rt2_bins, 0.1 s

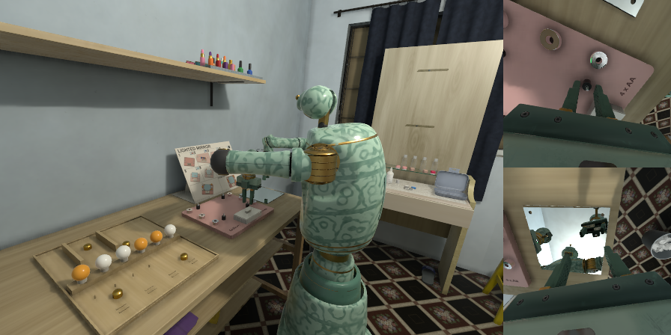R 415 -321 89, 1 10 -100, -2 -100 -10, 62. L 416 -20 51, 0 1 -100, -99 13 0, 27. Base. Camera 66 972 500, 31 -91 -26, -94 -34 5

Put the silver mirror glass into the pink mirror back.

0 127 128 121 132 128 114 112 129 126 133 128 128 129 193 128 128 128
